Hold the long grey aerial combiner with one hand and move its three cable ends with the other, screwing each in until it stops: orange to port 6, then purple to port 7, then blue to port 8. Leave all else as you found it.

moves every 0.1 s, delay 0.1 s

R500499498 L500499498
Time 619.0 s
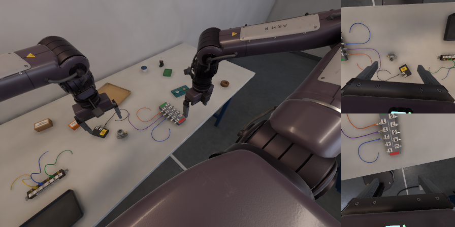C551 R527615347500600500580500561110e590520316 L433612325500600500420500439110e408528256

R500498498 L500498498
R500494499e498494502 L500494498e502496502
R500488499e498488502 L500489499e502490502
R500484498e498483502 L500484499e502485502
R501480498e498480501 L500481498e502482502
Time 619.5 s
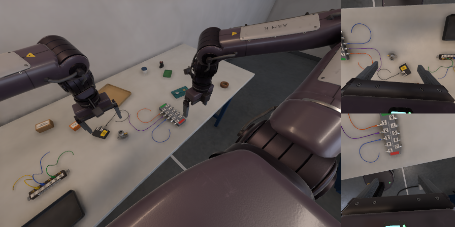C551 R527615347500600500580500561110e590521316 L433611325500600500420500439110e408529256

R501475498e498478500 L500476498e502480501
R500473498e499478500 L500474498e502479501
R500477498e498479501 L500476498e502480501
R500479499e498480502 L499479498e502481502
R500479499e498480502 L499480498e502481502
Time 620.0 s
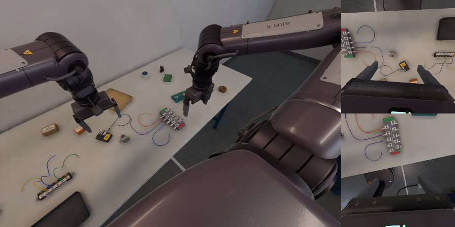C551 R527613347500600500580500561110e590520315 L433610325500600500420500439110e408528256

R500480499e498479502 L500481499e502481502
R501480498e498479502 L500480498e502481502
R501478498e498478501 L500478498e502481502
R500479498e498479502 L500479498e502481502
R500479498e498479502 L500479498e502481502
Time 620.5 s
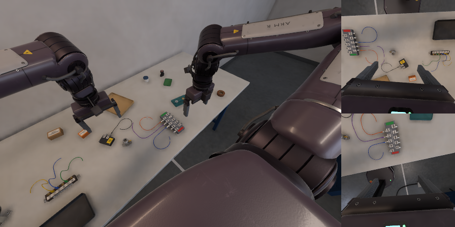C551 R527613347500600500580500561110e590520315 L433610325500600500420500439110e408528256

R500480498e498479502 L500480498e502481502
R500479498e498479502 L500479498e502481502
R500478498e498479502 L500479498e502481502
R500478498e498478502 L500479498e502480502
R501479498e498478502 L500480498e502480502
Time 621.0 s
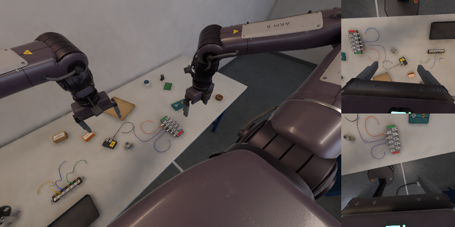C551 R527613347500600500580500561110e590521315 L433610325500600500420500439110e408528256

R501479498e498478502 L500479498e502480502
R500477499e497478502 L500477498e502480502
R500478499e497478502 L500479498e502481502
R500479498e497479502 L499480498e502481502
R500480498e498480502 L499480498e502481502
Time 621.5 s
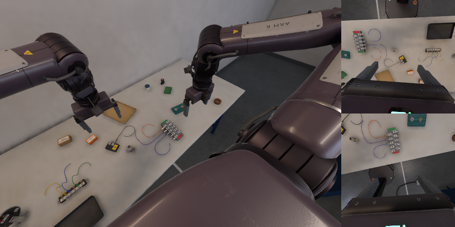C551 R527613347500600500580500561110e590520315 L433610325500600500420500439110e408528256

R500483498e498480503 L500482498e502482502
R501487498e497482504 L500487498e502485503
R501492498e497489503 L500493498
hold
hold
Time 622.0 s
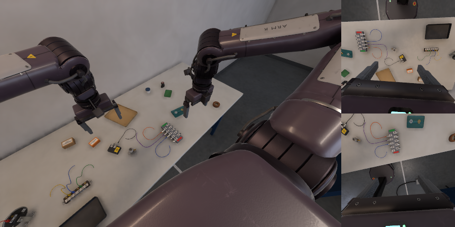C551 R528615347500600500580500561110e590520316 L433612325500600500420500439110e408528256

hold
hold
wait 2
R500499498e501509505
Re504517507
R500500499500500500480e504517506 L500500498500500500460
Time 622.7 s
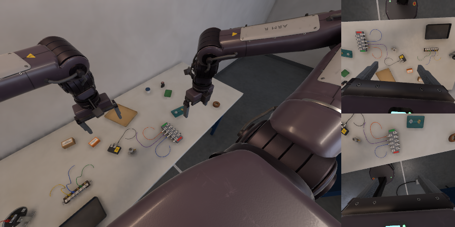C551 R528615347500600500580500561110e591522316 L433612325500600500420500439110e408528256

R500503501501500501500e503510503 L498501497502502501460
R499508504501500503500e501504501 L496503496504504502460e495497495
R497516510502500506500e502504500 L492507493506507503500e490497490
R497524515504500508500e505513501 L488512491509511505460e485500486
R496533519505500509500 L485515490512515506460
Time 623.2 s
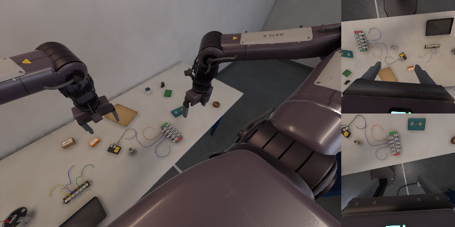C551 R527619350495600501579503561103e593528317 L431614323497600505417500444087e404527253

R496540521505500510500 L484518489514517507460
R497544518505500508500 L483519488515518507460
R498546515506500506500e506543503 L483519488515518508469
R498547509506500505500e507558498 L483519488515518508500
R498548505505499504500e507566491 L484519487515518508500
